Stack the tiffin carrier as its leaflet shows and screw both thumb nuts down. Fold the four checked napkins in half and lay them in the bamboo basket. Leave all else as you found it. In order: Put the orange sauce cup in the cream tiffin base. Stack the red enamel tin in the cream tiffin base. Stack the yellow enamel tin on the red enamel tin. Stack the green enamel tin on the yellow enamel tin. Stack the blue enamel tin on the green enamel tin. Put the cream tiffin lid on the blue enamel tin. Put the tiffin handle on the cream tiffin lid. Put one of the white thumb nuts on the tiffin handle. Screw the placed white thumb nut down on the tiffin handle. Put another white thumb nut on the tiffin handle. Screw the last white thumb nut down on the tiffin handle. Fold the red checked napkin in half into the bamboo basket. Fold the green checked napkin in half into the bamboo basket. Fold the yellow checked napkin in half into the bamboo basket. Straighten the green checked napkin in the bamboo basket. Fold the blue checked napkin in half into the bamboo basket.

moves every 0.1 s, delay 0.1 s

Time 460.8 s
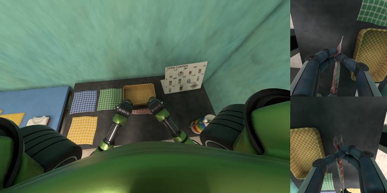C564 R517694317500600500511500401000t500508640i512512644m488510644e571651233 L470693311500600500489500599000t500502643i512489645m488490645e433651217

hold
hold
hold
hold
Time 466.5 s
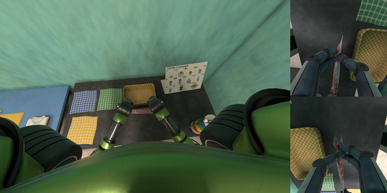C564 R518694319500600500511500401000t500508640i512512644m488510644e571651235 L470695314500600500490500599000t500502643i512489645m488490645e437651220

R497507520 L497507521
R497508523 L497508523
R497508525 L496508524
R496509525 L496509524
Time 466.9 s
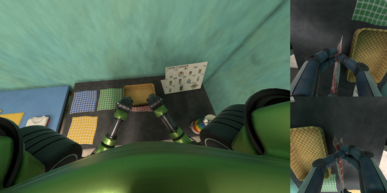C564 R517697326500600500511500401000t500508640i512512644m488510644e566653239 L470697321500600499489501599000t500502643i512489645m488490645e441653225

R496509525 L496509525
R496509525 L496509525
R497509524 L496509524
R497510524 L497510524
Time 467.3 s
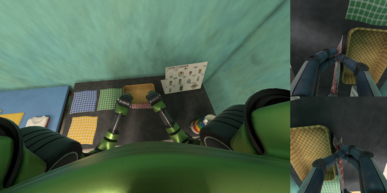C564 R515700335500600500511500401000t500508640i512512644m488510644e562654245 L468700329500600499489501599000t500502643i512489645m488490645e444654231

R497512523 L497512523
R497513522 L497513522
R497514521 L497514521
R498515521 L497516521
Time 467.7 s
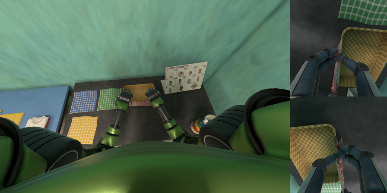C564 R514704342500600500511500401000t500508640i512512644m488510644e558654251 L467704337500600499490501599000t500502643i512489645m488490645e446654238

R498516520 L498516521
R498517520 L498517520
R498518520 L498517520
R498518520 L498518519
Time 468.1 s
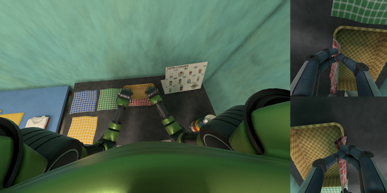C564 R513710349500600500510500401000t500508640i512512644m488510644e555654256 L466710344500600499490501599000t500502643i512489645m488490645e448654244

R498518520 L498517520
R498517520 L498518519
R498517519 L498517520
R498517520 L498518520
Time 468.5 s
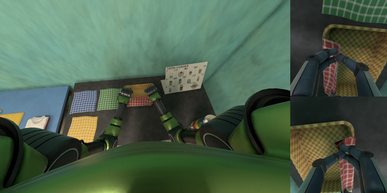C564 R513716356500600500511500401000t500508640i512512644m488510644e552654262 L466716351500600499489501599000t500502643i512489645m488490645e449654250

R498518519 L498517520
R498517520 L498517520
R498517520 L498517519
R498517520 L498517520
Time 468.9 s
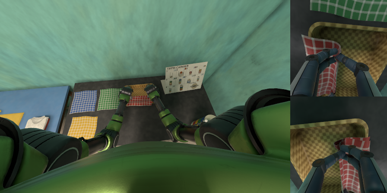C564 R512722363500600500511500401000t500508640i512512644m488510644e549653269 L465722358500600499489501599000t500502643i512489645m488490645e450653257

R498516521 L498517520
R498516521 L498516521
R498515522 L498514522
R498513522 L497513522
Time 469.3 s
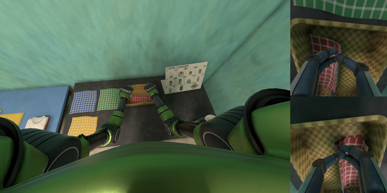C564 R511728370500600500510500401000t500508640i512512644m488510644e546651276 L464728365500600499490501599000t500502643i512489645m488490645e451651266

R498511521 L497511521
R498509519 L498509519
R499508516 L498507516
R499506513 L499506513
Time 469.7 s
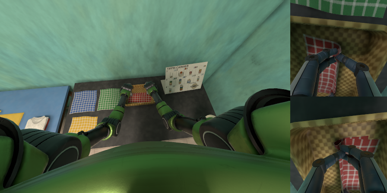C564 R510732377500600500511500401000t500508640i512512644m488510644e543648284 L463732372500600499489501599000t500502643i512489645m488490645e452648274

R499504510 L499505510
R499503507 L499503507
L499501504
L500500502
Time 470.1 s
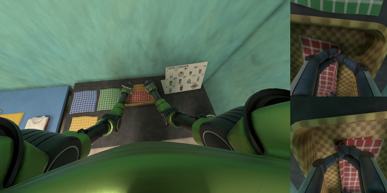C564 R510734380500600500511500401000t500508640i512512644m488510644e542646288 L463734375500600500490500599000t500502643i512489645m488490645e453646278

hold
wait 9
Rt500509494i500489496m500488495
Rt500495500i500496498m500496498
Rt500481504i500505501m500506501
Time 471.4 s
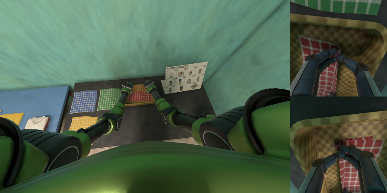C564 R510734381500600500511500401000t500508640i512512644m488510645e542646288 L463734376500600500489500599000t500502643i512489645m488490645e453646278

Rt500475505i500509502m500511502
hold
Rt500485503
hold
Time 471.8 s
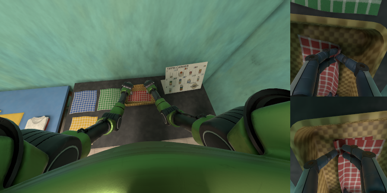C564 R510734381500600500511500401019t500484644i512519646m488519646e542646288 L463734376500600500489500599000t500502643i512489645m488490645e453646278

hold
hold
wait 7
R500497498
R500494498
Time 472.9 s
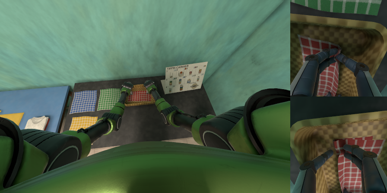C564 R510734381500600500511500401026t500478646i512520646m488521646e542646288 L463734376500600500489500599000t500502643i512489645m488490645e453646278

R500491497
R500489496
R500489493
R500490490
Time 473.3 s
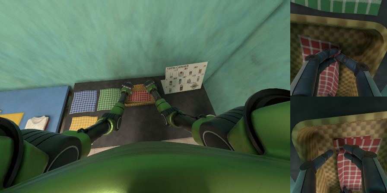C564 R510731380500600500510500401026t500478646i512520646m488521646e543647286 L463734376500600500489500599000t500502643i512489645m488490645e453646278

R500493486
R500496482
R500498481
R500500480
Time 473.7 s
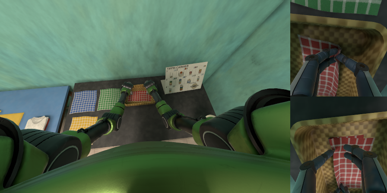C564 R510729375500600500511500401026t500478646i512520646m488521646e545649280 L463734376500600500489500599000t500502643i512489645m488490645e453646278

R500501481
R500503482
R500506487
R500509491
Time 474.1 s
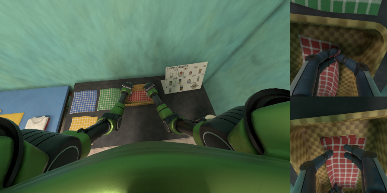C564 R510730370500600500510500401026t500478646i512520646m488521646e546651276 L463734376500600500489500599000t500502643i512489645m488490645e453646278

R500509494
R500508496
hold
hold
